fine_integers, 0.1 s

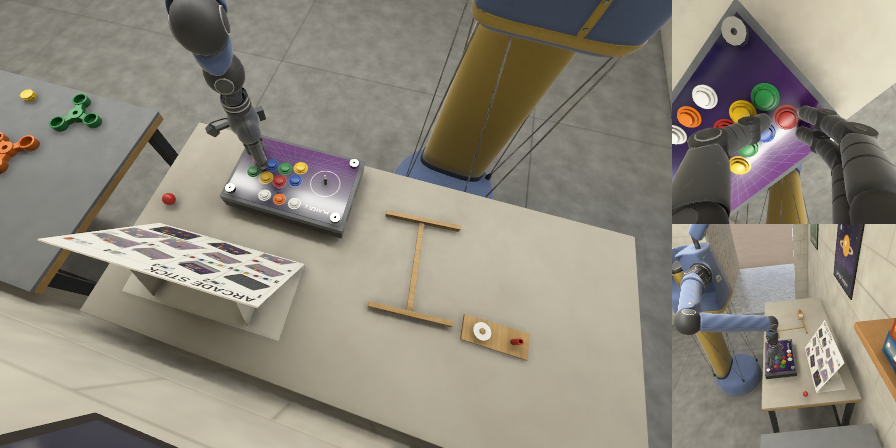R 601 -581 83, -1 0 -100, -67 -74 1, 34, tips 0 -29 177, 15 29 178, -15 27 178. Base. Camera 971 -183 765, -36 -17 -92, -40 92 -1
60060,-58123,8299,29264,-11335,-98,3435,0,-2888,17678,1517,2852,17840,-1517,2742,17813,0,0,0

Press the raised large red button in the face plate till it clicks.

60090,-58165,8570,29262,-11336,-97,3491,0,-2959,17671,1517,2838,17836,-1517,2844,17813,-1,-2,1
